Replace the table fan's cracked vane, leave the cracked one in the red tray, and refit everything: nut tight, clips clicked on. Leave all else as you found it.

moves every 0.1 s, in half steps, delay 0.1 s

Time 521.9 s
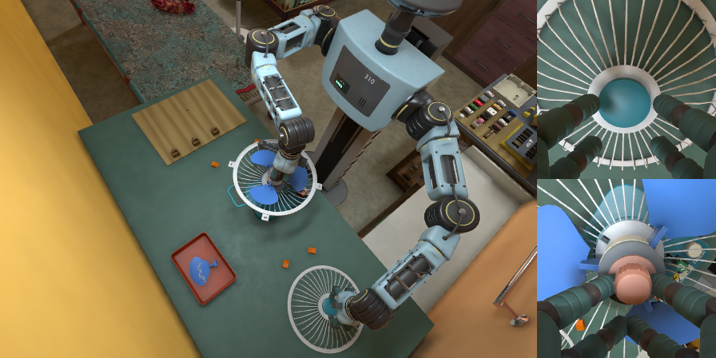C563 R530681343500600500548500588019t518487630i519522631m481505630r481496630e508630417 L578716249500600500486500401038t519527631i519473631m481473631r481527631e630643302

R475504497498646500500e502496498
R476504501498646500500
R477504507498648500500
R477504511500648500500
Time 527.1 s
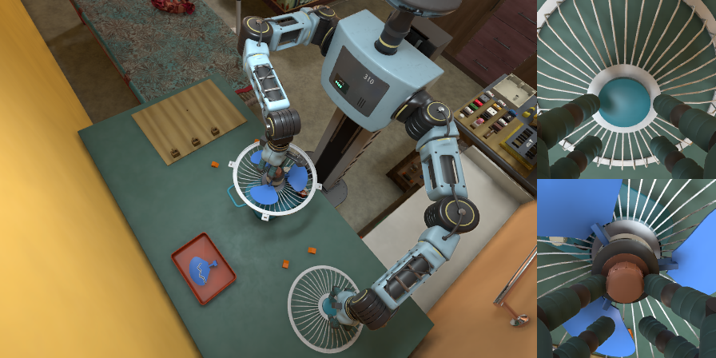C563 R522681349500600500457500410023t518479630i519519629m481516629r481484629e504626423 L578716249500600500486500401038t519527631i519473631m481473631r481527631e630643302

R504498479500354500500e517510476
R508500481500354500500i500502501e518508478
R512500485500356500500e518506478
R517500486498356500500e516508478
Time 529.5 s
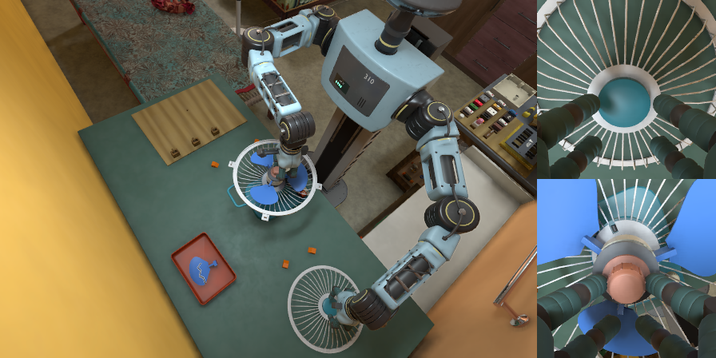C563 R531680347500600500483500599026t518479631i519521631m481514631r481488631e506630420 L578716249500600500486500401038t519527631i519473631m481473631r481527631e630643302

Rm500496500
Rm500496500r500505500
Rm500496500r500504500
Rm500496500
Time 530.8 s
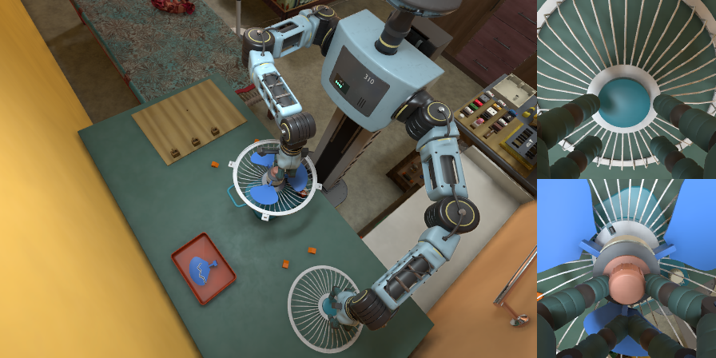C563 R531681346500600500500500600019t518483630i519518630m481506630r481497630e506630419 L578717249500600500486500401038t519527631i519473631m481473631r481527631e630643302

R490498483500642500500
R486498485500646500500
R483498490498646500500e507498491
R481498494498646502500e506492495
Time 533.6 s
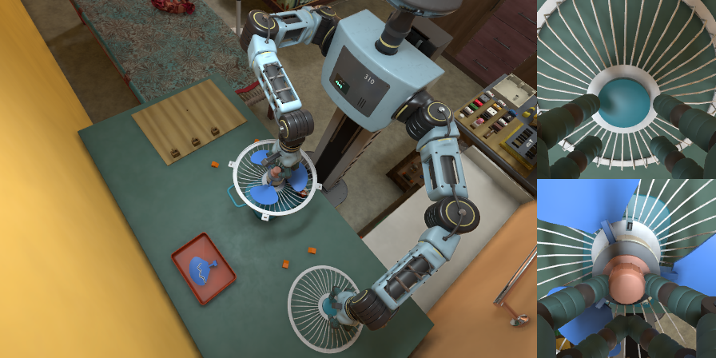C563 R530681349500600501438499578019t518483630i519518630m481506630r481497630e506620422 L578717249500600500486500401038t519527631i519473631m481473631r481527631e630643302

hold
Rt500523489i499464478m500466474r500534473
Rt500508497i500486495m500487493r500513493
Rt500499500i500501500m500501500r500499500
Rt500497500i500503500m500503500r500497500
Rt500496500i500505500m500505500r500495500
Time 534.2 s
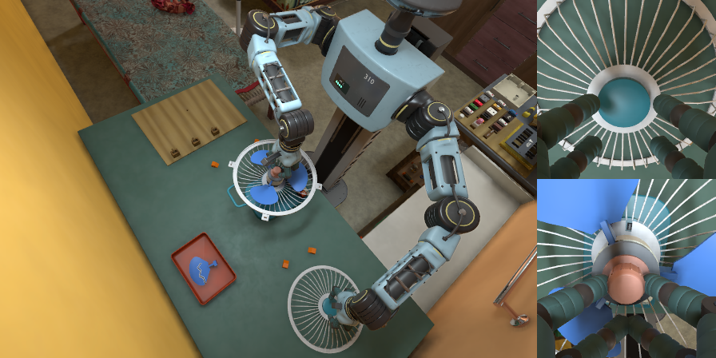C563 R530681350500600500438500579021t518481630i519519630m481507631r481495631e506620422 L578716249500600500486500401038t519527631i519473631m481473631r481527631e630643302

Rt500492500i500509500m500515500r500482500
Rt500491500i500507500m500515500
Rt500496501i500501500
R500500504500492500500t500503501m500506500
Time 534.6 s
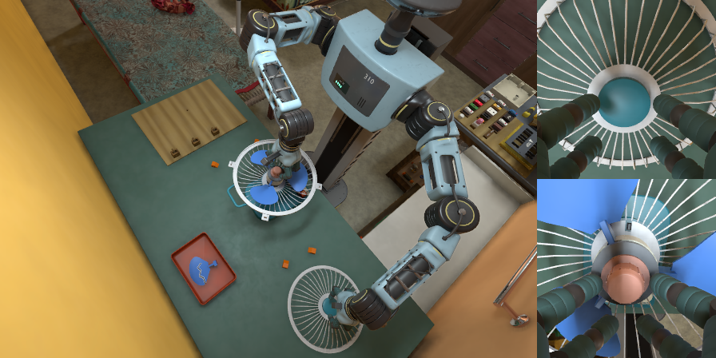C563 R530681350500600500438500578036t518473630i519526631m481518631r481482631e506620422 L578716249500600500486500401038t519527631i519473631m481473631r481527631e630643302

R495500509500450500500t500504501r500497500
R487498513500404500500
R481498514500370500500e489512511
R477498513500358500500e491512507
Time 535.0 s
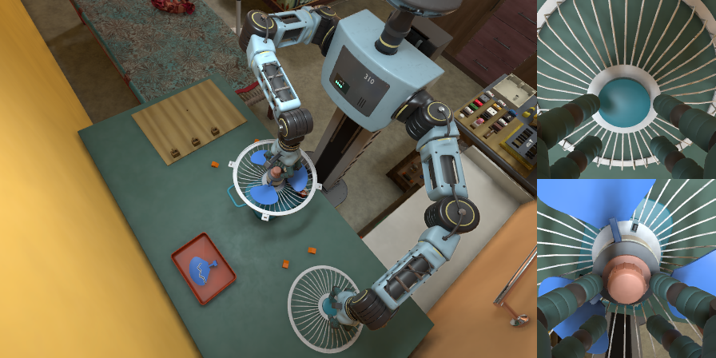C563 R529681350500600500420500560033t518475631i519524631m481524631r481476631e505621423 L578717249500600500486500401038t519527631i519473631m481473631r481527631e630643302

R479500508500354500500e492514505
R478500502500354500500e496516498
R479500496500354500500e500516496
R481498492500354500500e503512492
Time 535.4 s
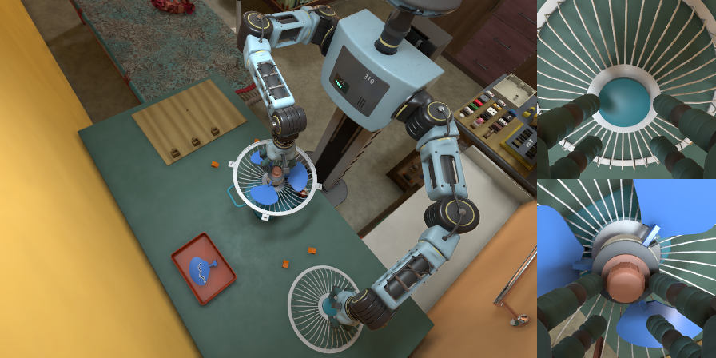C563 R525681351500600500403500477033t518475631i519524631m481524631r481476631e503623425 L578716249500600500486500401038t519527631i519473631m481473631r481527631e630643302

R485498488500354500500
R486498483500354500500
R492500483500354500500
R498500480500354500500e516508478
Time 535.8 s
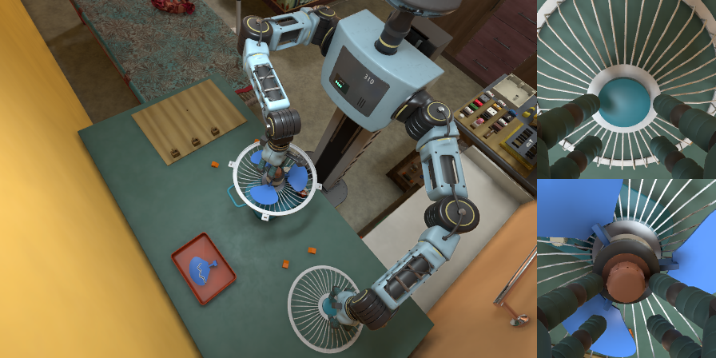C563 R522681349500600500456500410032t518475631i519524631m481524631r481476631e504626423 L578716249500600500486500401038t519527631i519473631m481473631r481527631e630643302

R502500480500354500500
R508498481500354500500
R512498485498354500500
R517498488498354500500e514508480
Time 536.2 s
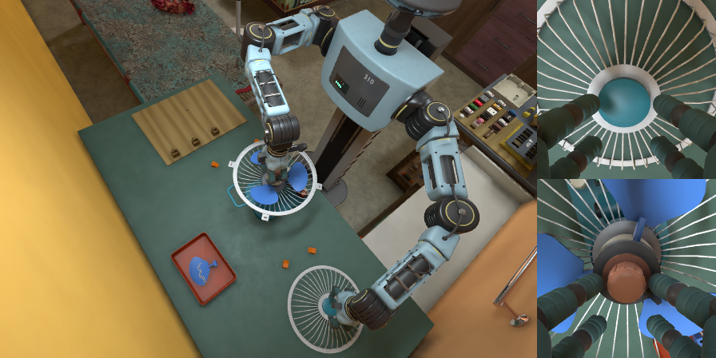C563 R522681345500600500543500410032t518475631i519524631m481524631r481476631e506628420 L578717249500600500486500401038t519527631i519473631m481473631r481527631e631643302

R519500492498354500500e512502485
R521500494500354500500e514500484
R524500499500354500500e511506487
R523498504500356500500e506506495
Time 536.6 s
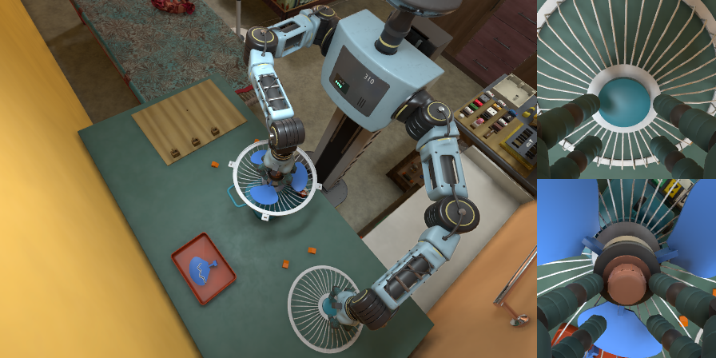C563 R525681342500600500597500476032t518475631i519524631m481524631r481476631e508628417 L578716249500600500486500401038t519527631i519473631m481473631r481527631e630643302

R523498510500354500500e502508498
R522498514500354500500e498502504
R518498520500354500500
R515500523500354500500
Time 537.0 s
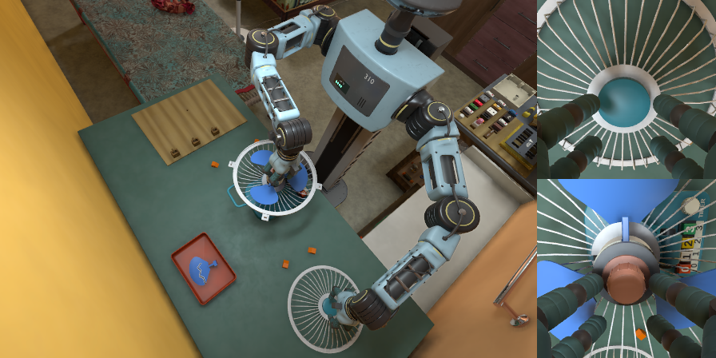C563 R529681343500600500580500561032t518475631i519524631m481524631r481476631e508629417 L578716249500600500486500401038t519527631i519473631m481473631r481527631e630643302

R509500525500354500500
R505500524500364500500t500506500i500496501m500495500r500505500e488506515
R502498518500404498500e493498509
Rt500506500i500496500r500505500e498498502
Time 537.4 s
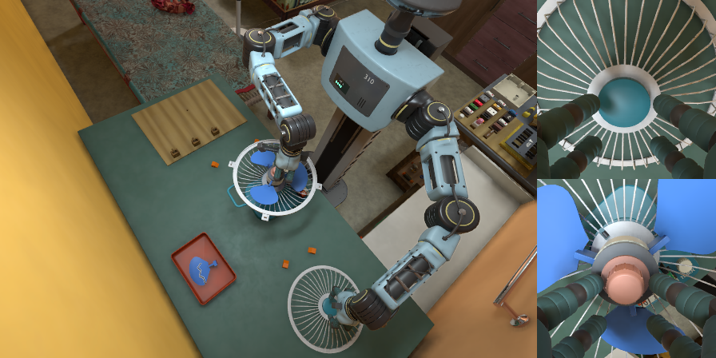C563 R531681347500600500504500600031t518477631i519524631m481523631r481477631e506631419 L578716249500600500486500401038t519527631i519473631m481473631r481527631e630643302

R501498506500484500500t500501500i500495500m500495500r500505500
Ri500494500m500495500r500505500
Ri500499500r500505500
Rm500495500r500505500
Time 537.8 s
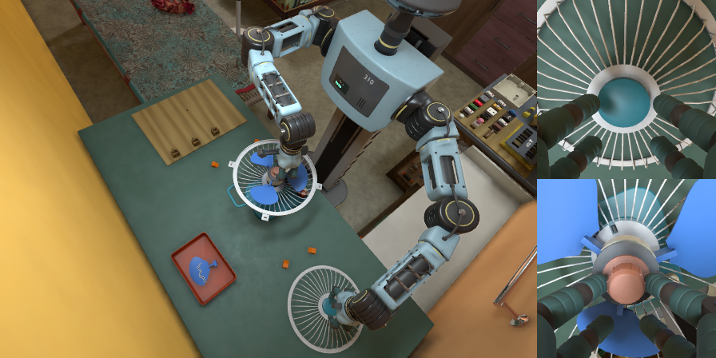C563 R531681347500600500482500598024t518480632i519520632m481517631r481483631e506630420 L578717249500600500486500401038t519527631i519473631m481473631r481527631e631643302

Rm500496500r500505500
Rm500496500r500505500
Rm500495500r500505500
Rr500505500
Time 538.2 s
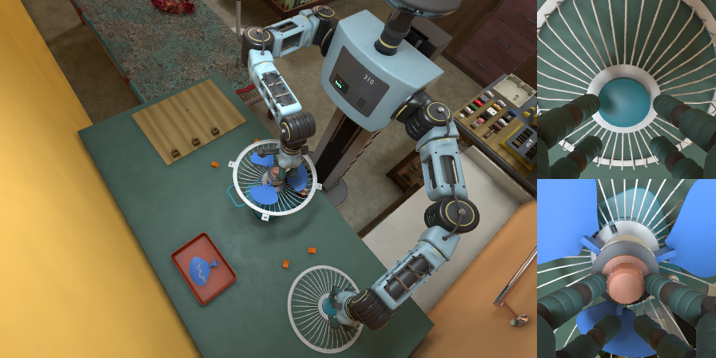C563 R531681348500600500483500598024t518479632i519520631m481513631r481488631e506630420 L578717249500600500486500401038t519527631i519473631m481473631r481527631e631643302

Rm500495501r500505500
Rm500495501r500505500
Rm500495500
Rt500514495i500480492m500483490r500518490
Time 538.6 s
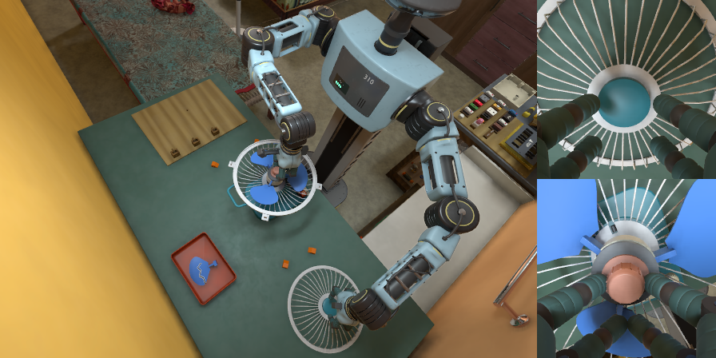C563 R531681348500600500483500598024t518479632i519520631m481508632r481493631e506630420 L578717249500600500486500401038t519527631i519473631m481473631r481527631e631643302

Rt500526487i500463479m500468475r500533475
R500498502500508500500t500534480i500454466m500459461r500542460
R500498496500550500500t500532481i500455467m500460463r500540462
R499498488500596500500
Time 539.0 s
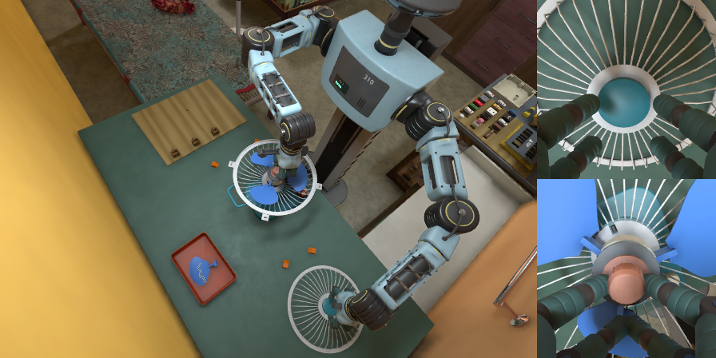C563 R531681347500600501486499599019t518482630i519518631m481505630r481496630e506630420 L578717249500600500486500401038t519527631i519473631m481473631r481527631e631643302

R496498484500630500500e514496484
R492498483498642500500i500455466e514494482
R486498485498646502500e513490487
R483498490500646502500
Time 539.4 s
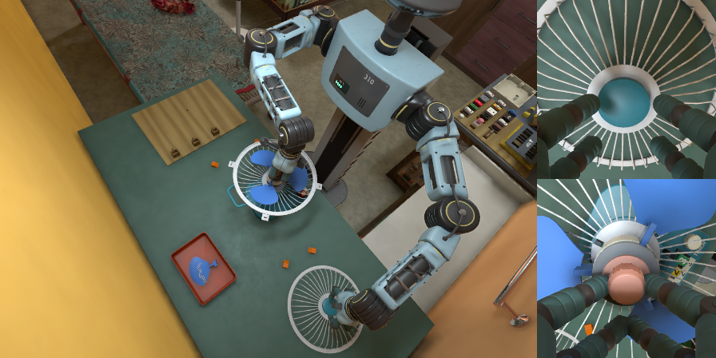C563 R530681344501600500558499581019t518483630i519518631m481505630r481496630e508630418 L578716249500600500486500401038t519527631i519473631m481473631r481527631e631643302

R481498494500646500500
R478498498500646500500
R478496502498646500500e498496502
R479498506500646502500e498492504
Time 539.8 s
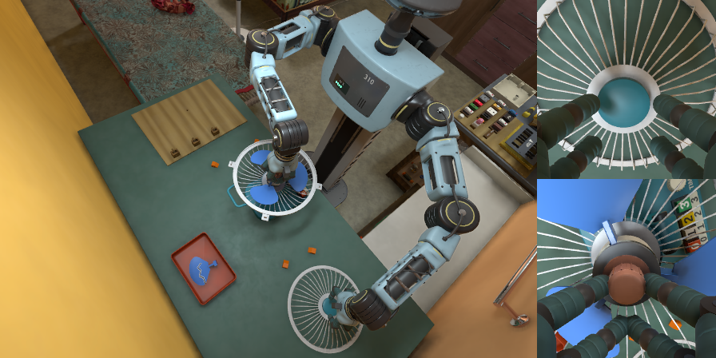C563 R527681342501600500600499506019t518483630i519518631m481505630r481496630e508630417 L578717249500600500486500401038t519527631i519473631m481473631r481527631e631643302

R479498512500646502500e495490509
R482498516500646500500e491490513
R484498520500646500500
R488498523500644500500
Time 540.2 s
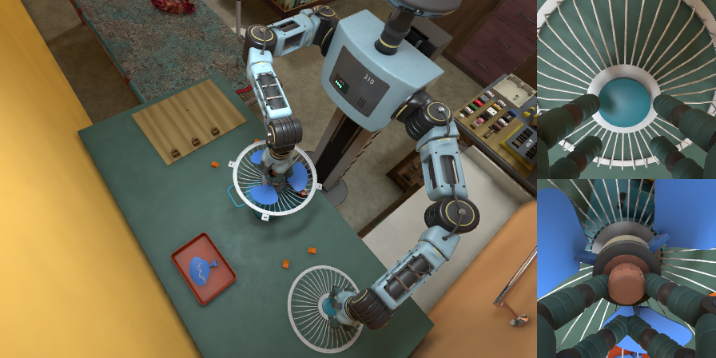C563 R523681344500600500567500426019t518483630i519518631m481505630r481496630e507628419 L578717249500600500486500401038t519527631i519473631m481473631r481527631e631643302

R493498525500644500500
R499498526500646500500e489494513
R503498526500646500500e491488513
R507498525500646500500e493488511
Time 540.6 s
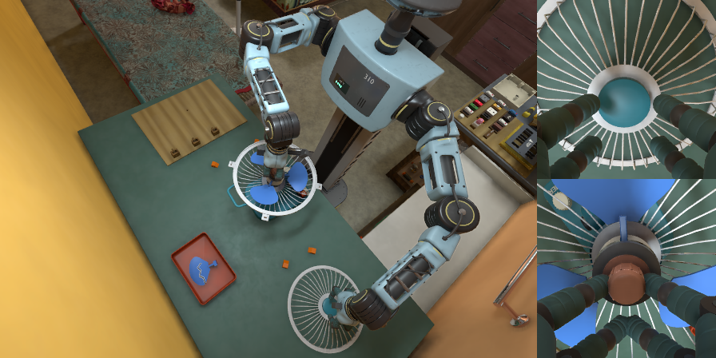C563 R522681347500600499486499401019t518483630i519518631m481505630r481496630e504627422 L578716249500600500486500401038t519527631i519473631m481473631r481527631e630643302

R513498523500646500500e495488511
R516498520500646500500e497488508
R520498516500646498500e500488502
R521498512500646498500e504488498
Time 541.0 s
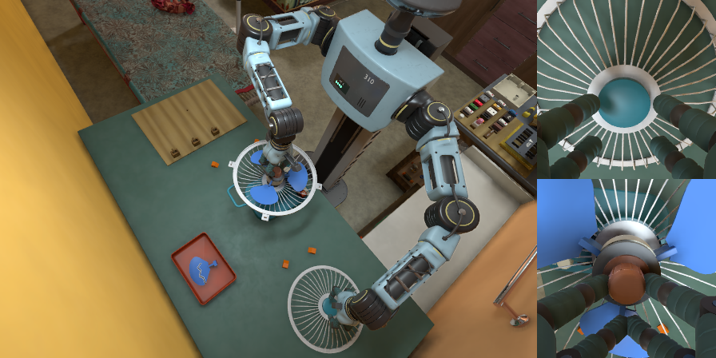C563 R524681351499600500414499449019t518483630i519518631m481505630r481496630e503625425 L578716249500600500486500401038t519527631i519473631m481473631r481527631e630643302

R523498506500646500500e507490493
R522498502500646500500e511488489
R522498496500646500500e514488484
R519498494500638500500e516488482
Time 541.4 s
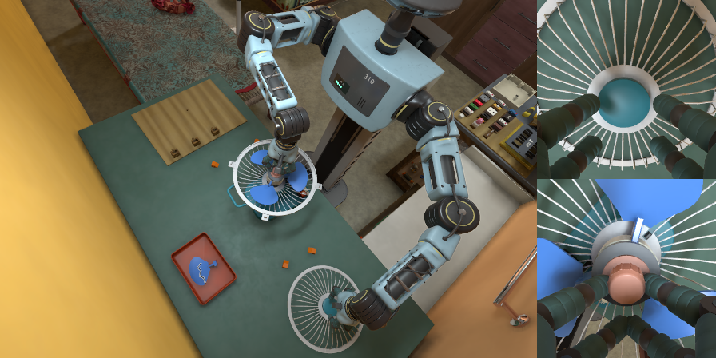C563 R528681351500600500406499534019t518482630i519518631m481505630r481496630e504623424 L578717249500600500486500401038t519527631i519473631m481473631r481527631e630643302

R511498495500598500500
hold
R502498504498516500500
Rt501531483
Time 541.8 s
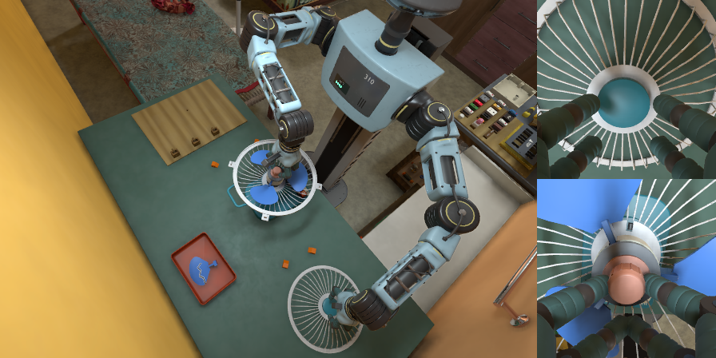C563 R530681349500600501437499577019t518483630i519518631m481505630r481496630e506621422 L578717249500600500486500401038t519527631i519473631m481473631r481527631e630643302

hold
R500496504500500500500t500524488i499463477m500467475r500533474
Rt500509497i500486494m500487493r500513493
Rt499499500i500501500m500501500r500499500
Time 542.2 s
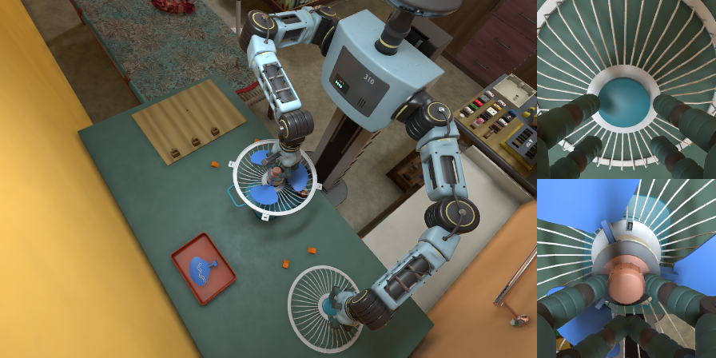C563 R530681350500600500437500578019t519482630i519518631m481505630r481496630e506621422 L578717249500600500486500401038t519527631i519473631m481473631r481527631e631643302

Rt500497500i500503500m500503500r500497500
R500498504t500496500i500505500m500505500r500495500
Rt500491500i500509500m500516500r500483500
Rt500491500i500506500
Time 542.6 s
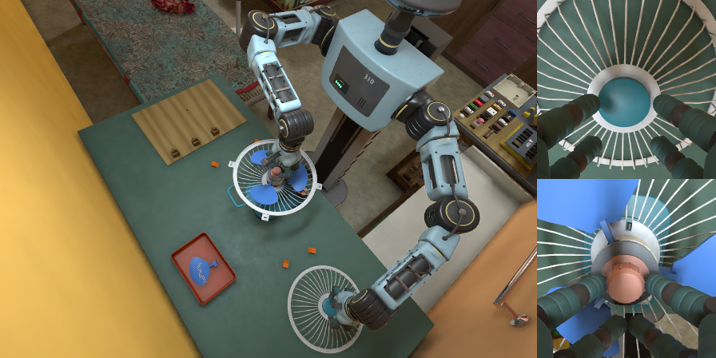C563 R530681350500600500437500578027t518478630i519522631m481510631r481492631e506621422 L578716249500600500486500401038t519527631i519473631m481473631r481527631e630643302

Rt500497500i500501500r500487500
R500500504500492500500t500503500m500506500
R495500509500450500500i500498500r500497500
R489498513500404500500
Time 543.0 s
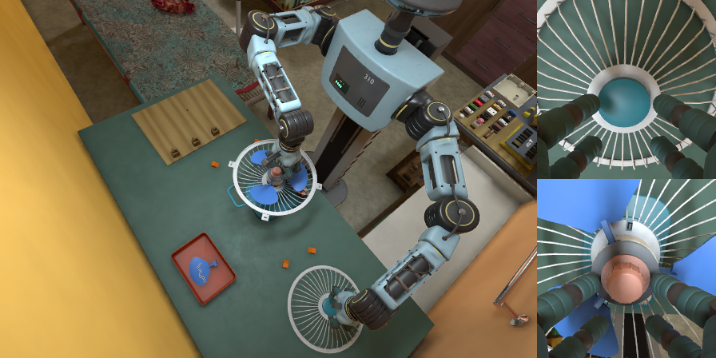C563 R530681350500600500434500576035t518474631i519525631m481523631r481477631e506621422 L578717249500600500486500401038t519527631i519473631m481473631r481527631e630643302

R481498514500372500500e489512511
R479498512500360500500e489512511
R479500506500356500500e493512507
R478500502500354500500e496514500
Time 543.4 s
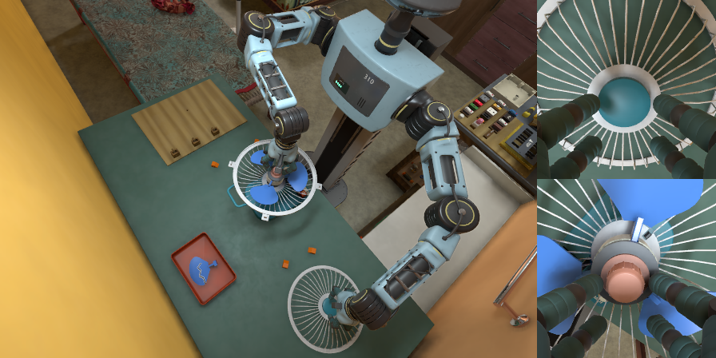C563 R527681351500600500401500510032t518476631i519524631m481524631r481476631e504623424 L578716249500600500486500401038t519527631i519473631m481473631r481527631e630643302

R477500496500354500500e499518494
R481498492500354500500e501516494
R485498488500354500500e506516485
R488500485500354500500e510514481
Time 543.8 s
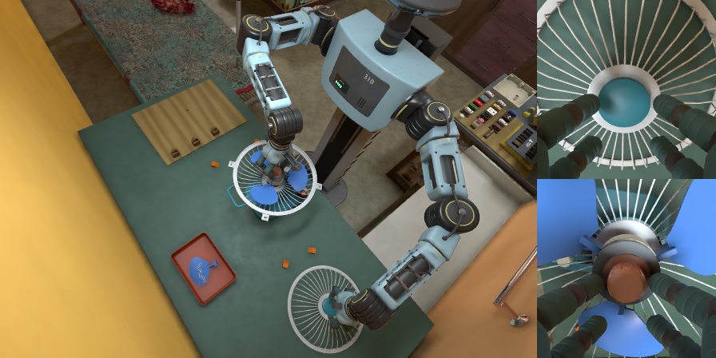C563 R523681350500600500430500429032t518476631i519524631m481524631r481476631e503625425 L578716249500600500486500401038t519527631i519473631m481473631r481527631e630643302

R492500483500354500500e512510481
R496498480500354500500e514510480
R502498480500354500500e516508480
R508500481500354500500e518506478
